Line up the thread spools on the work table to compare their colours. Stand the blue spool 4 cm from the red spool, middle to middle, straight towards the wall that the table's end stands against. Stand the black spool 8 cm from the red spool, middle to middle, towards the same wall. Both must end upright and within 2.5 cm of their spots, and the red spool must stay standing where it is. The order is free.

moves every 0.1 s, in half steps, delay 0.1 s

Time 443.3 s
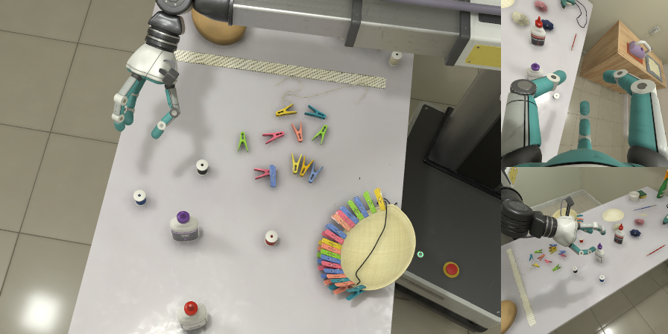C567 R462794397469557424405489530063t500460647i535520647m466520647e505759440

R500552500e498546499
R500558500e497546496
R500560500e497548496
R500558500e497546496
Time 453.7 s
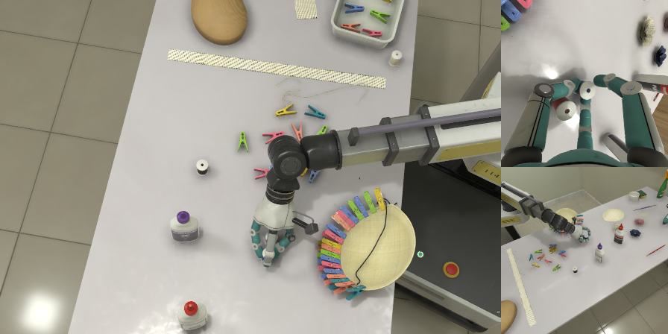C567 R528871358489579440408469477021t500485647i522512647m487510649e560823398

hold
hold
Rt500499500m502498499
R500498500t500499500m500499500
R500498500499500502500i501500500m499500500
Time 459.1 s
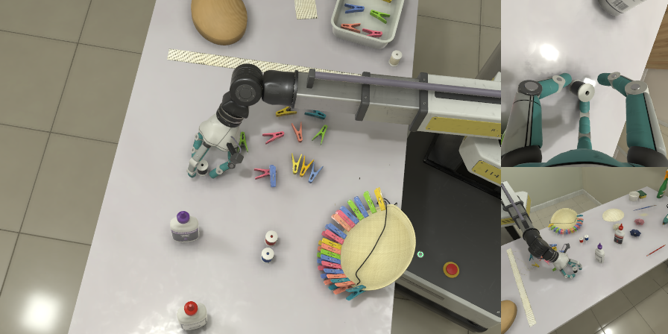C567 R490872409460581456409470528047t500469647i527516647m473516646e539823433

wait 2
Rt500506501i495497500m504498501
hold
Rt500507501i495497500m504498501
Rt500509499i495497500m504497501
R501500498t500508499m504497501
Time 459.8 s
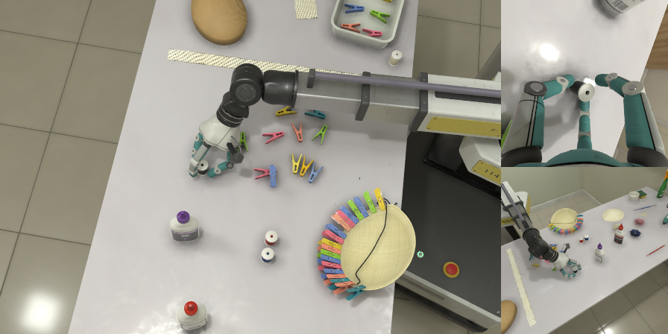C567 R490872409460581456409470528037t500474648i523513647m476514647e540823433

Ri498499500m504497501
Rm504498501
Rm504498501
Rm504498501
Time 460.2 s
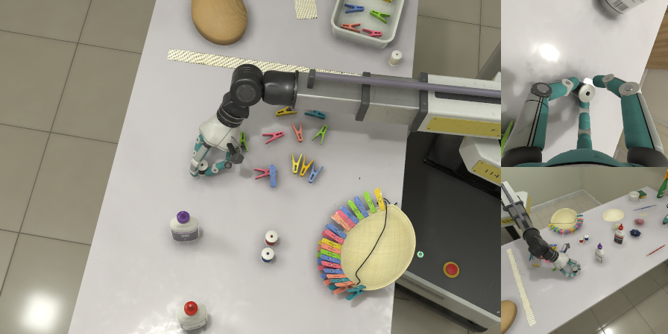C567 R490872409460581456409470528026t500482647i520511647m480511649e540823433

Rm505497500
Rm506496499
Rm507496498
Rt500501500m508495497
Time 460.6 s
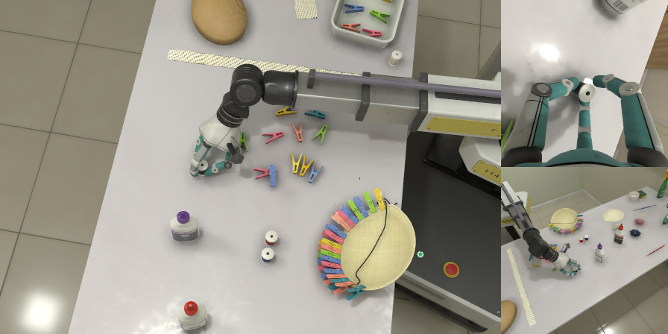C567 R490872409460581456409470528023t500482647i520511647m485509649e540823433

R499500502m509494496
R499498502498500499500t500503499
R499494502495500502500t500505498
R501488498492500507500t500506498
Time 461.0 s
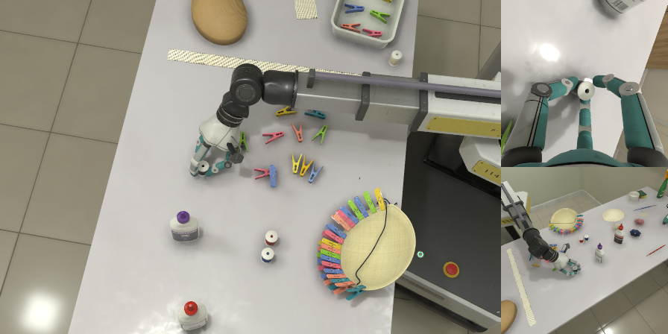C567 R490872409460581456409470528020t500481647i520511647m490508648e539823433

R506478488487498511500t500508497
R512470472484494514500
R522468448481490515500
R531468424484486514500
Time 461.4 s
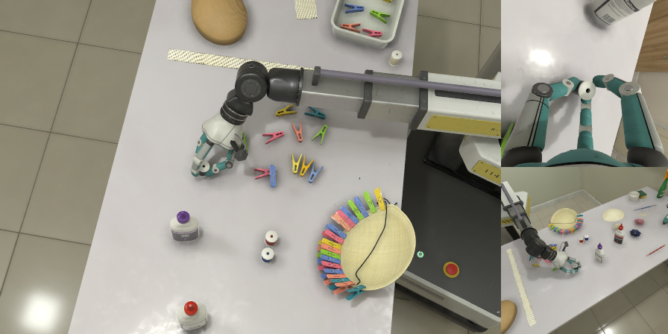C567 R491868407456574449410466529019t500483647i520511647m491509648e543823435

R537472407486482511500
R539478403489480508500
R541484400490480506500
R541486400493480505500
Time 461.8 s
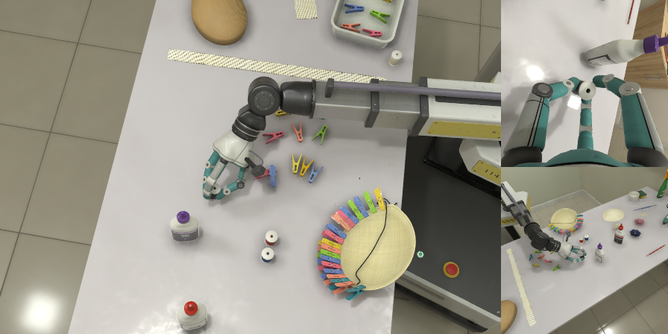C567 R498863389457565437410462522019t500483647i520511647m491509648e549823426

R541490400494480503500
R543492400495478502500
R548496403497476501500
R552498408500474500500
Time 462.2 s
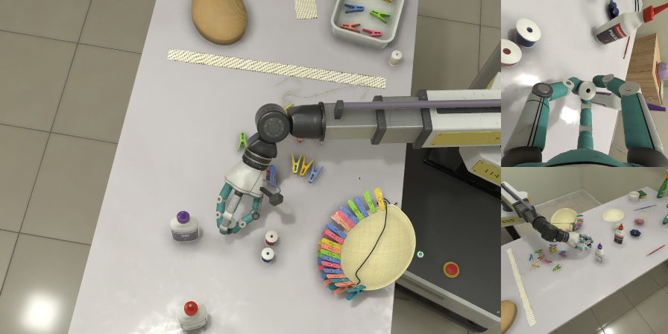C567 R507860368465561429409460511019t500483647i520511647m491509648e553823413

R559504413503474499500
R562508424504474497500
R557514442508476497500
R546518463511482497500
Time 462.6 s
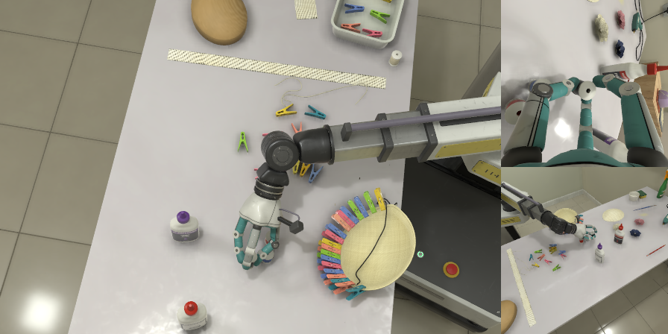C567 R517861352477562425408460496019t500483647i520511647m491509648e557823400

R529520483513488498500
R514516498510494498500
R505510503505498498500
hold
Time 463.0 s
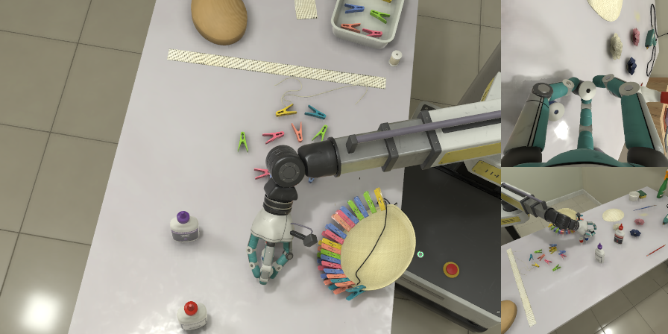C567 R526865345487568428409463482019t500483647i520511647m491509648e558823394

hold
hold
R499500502500500500500
hold
R500500500
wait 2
R499506502504500500500
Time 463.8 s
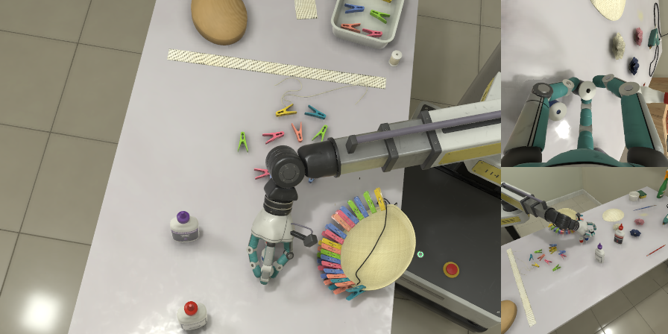C567 R526865346487569429409464482019t500483647i520511647m491509648e558823394

R501512503509500500500
R501518503513500498500
R501520503513500496500
R499518502513500496500
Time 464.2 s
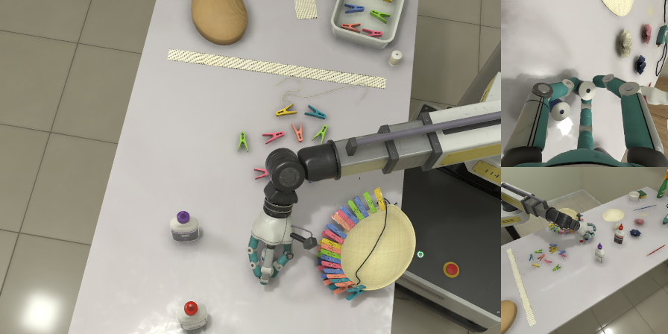C567 R526867346487573433408465480019t500483647i520511647m491509648e558823393

R502516501513500498500
R502514501512500499500
R500512500509500500500
R498508499507500499500
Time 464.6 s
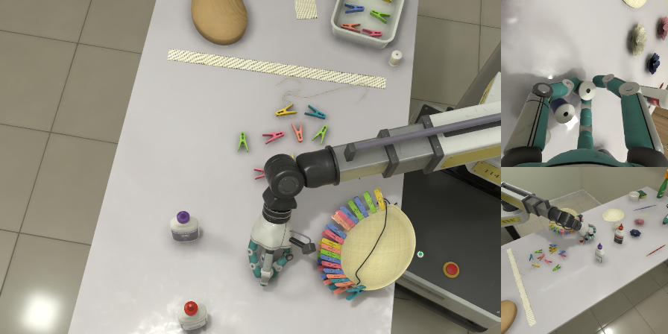C567 R526871347489579440408469477019t500483647i520511647m491509648e557823390

R500506500
hold
hold
hold
Rt500499500m502496499
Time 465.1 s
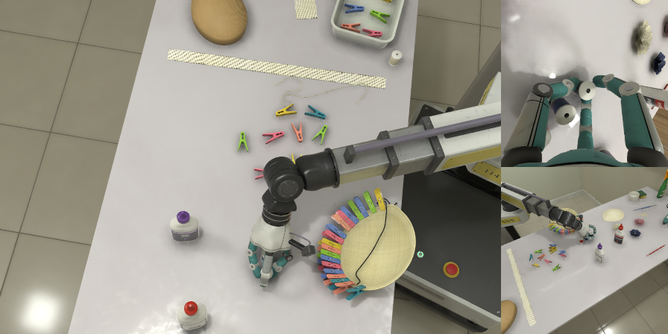C567 R526872347489581442408470476019t500483647i520511647m491509648e557823388

Rt500499500m501500500
Ri501500500m499500500
Ri501501500m499501500
Rt500500499i502501500
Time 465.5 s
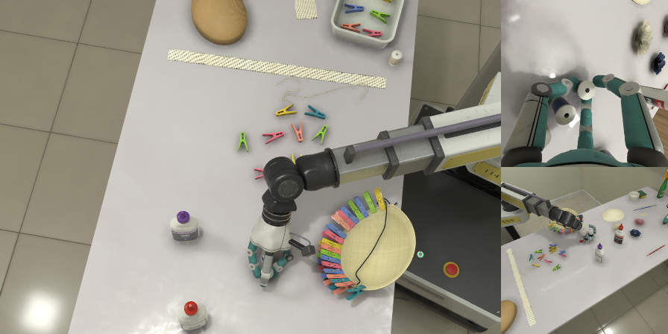C567 R526872347489581442408470476021t500481647i520512647m490510649e557823388

Rt500499500i502501500m499500500
Rt500495500i504503500m495502499
Rt500492500i507504500m491503498
Rt500490500i509505500m486505498
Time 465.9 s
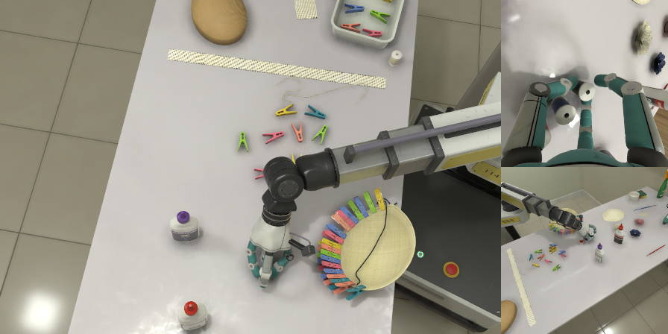C567 R526872347489581442408470476028t500478647i523514647m487511648e557823388

Rt500490500i510506500m486506499
Rt500489500i510506500m487506500
Rt500489500i510506500m488505500
Rt500489500i510506500m489505500
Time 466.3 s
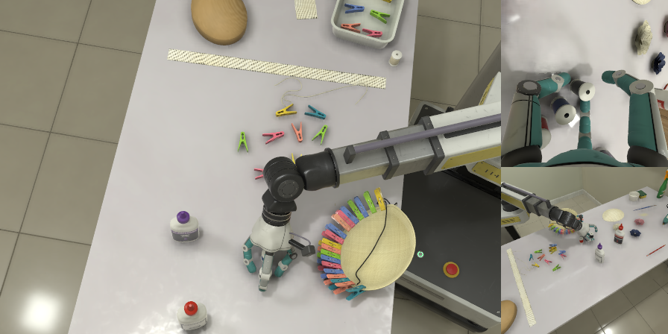C567 R526872347489581442408470476056t500465647i535520647m472517647e557823388

Rt500487500i510506500m490505500
R500496500t500485500i509505500m490505500
R500484500t500484500i505503500m490505500e497482501
R500466500t500486500i501501500m491504500e499468502
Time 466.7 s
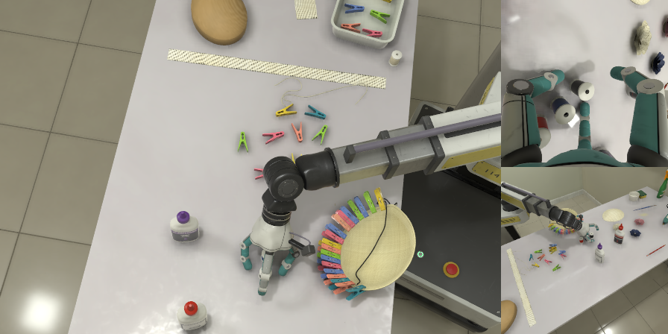C567 R526872347489581442408470476080t500454646i546527647m461523647e557822388

R500448500500500500500t500496500i499499500m497502500e498456504
R500438500t500504501i498499500m501500500e501452507
R500440500t500506501i497498500m502499500e500452504
R500442500t500505500e500452504
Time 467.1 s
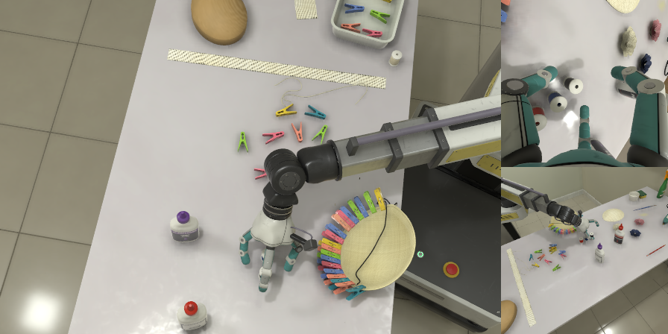C567 R526862347489580440408470477087t500448647i545526647m456525647e557814389

R500446500i497498500e499454502
R500446500e499454502
R500448500e498454499
R500456500e497454496
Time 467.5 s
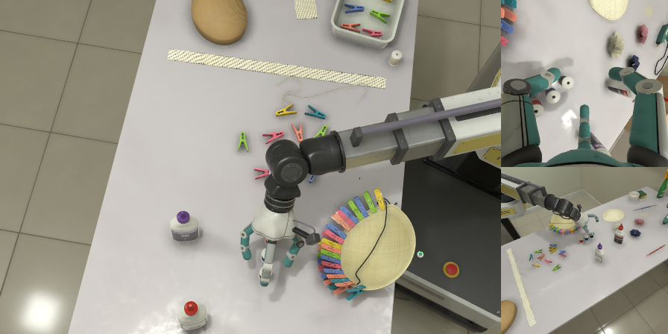C567 R526852347489580440408470476082t500452647i542525647m457525647e557804389

R500472500e498468495
hold
hold
hold
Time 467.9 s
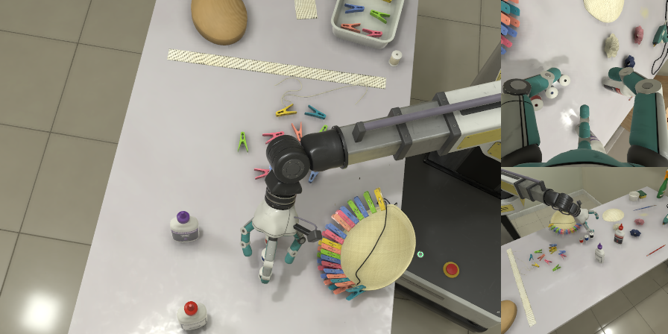C567 R526847347489581442408471476081t500452647i542524647m457525647e557798388

hold
hold
hold
hold
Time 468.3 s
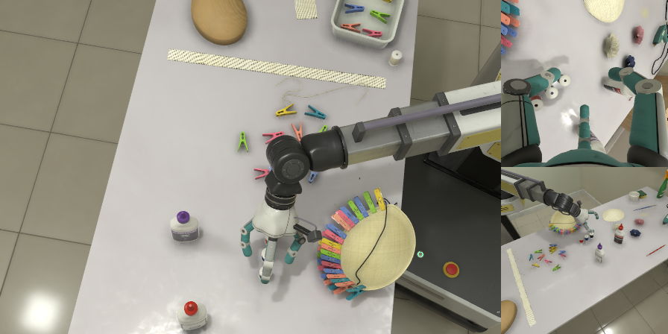C567 R526847347489581442408470476081t500452647i542524647m457525647e557798388

hold
hold
hold
hold
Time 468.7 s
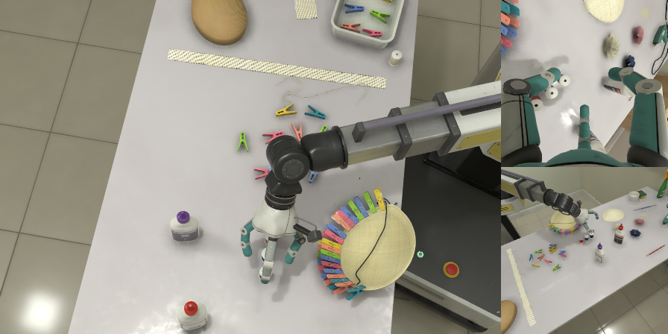C567 R526847347489581442408470476081t500452647i542524647m457525647e557798388

done
